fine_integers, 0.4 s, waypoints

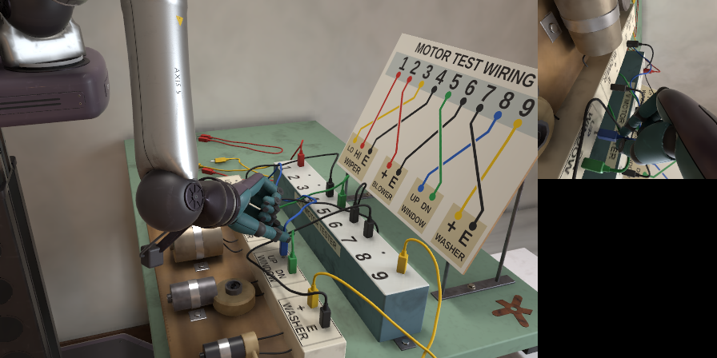R 375 -344 99, 77 -11 -63, 19 98 7, 0, tips 15 39 125, 16 56 126, 7 44 75, -10 40 66, -21 39 59. Base. Camera 148 -930 489, 30 85 -43, 94 -33 0
37458,-34392,9919,2558,22353,-291,0,1450,3859,12511,1587,5648,12613,652,4373,7463,-1025,4027,6601,-2113,3878,5937,0,0,0

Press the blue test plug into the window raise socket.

37462,-34389,9911,2556,22349,-297,0,1668,5955,11771,1897,3736,11857,651,4374,7164,-1025,4027,6301,-2019,3894,5618,2,-9,-5
